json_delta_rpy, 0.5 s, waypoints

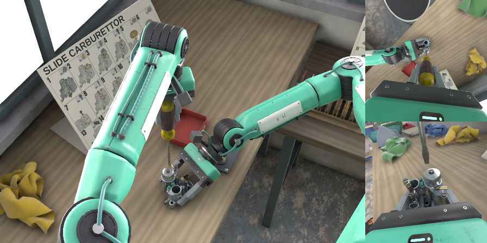R 561 -60 20, 26 85 -47, 96 -29 0, 75. L 576 -68 294, 1 0 -100, 64 77 1, 31. Base. Camera 139 433 1053, 40 -51 -76, -79 -61 -1

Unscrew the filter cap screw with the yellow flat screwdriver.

{"right": {"position": {"x": 0.4, "y": -0.3, "z": -1.9}, "rotation": {"roll": -0.2, "pitch": -0.3, "yaw": -0.1}, "grip": 0.59}, "left": {"position": {"x": 0.7, "y": -0.7, "z": -9.2}, "rotation": {"roll": -0.5, "pitch": -0.4, "yaw": -0.3}, "grip": 0.00}, "base": {"forward": -0.1, "left": 0.2, "turn_left": 0.0}}
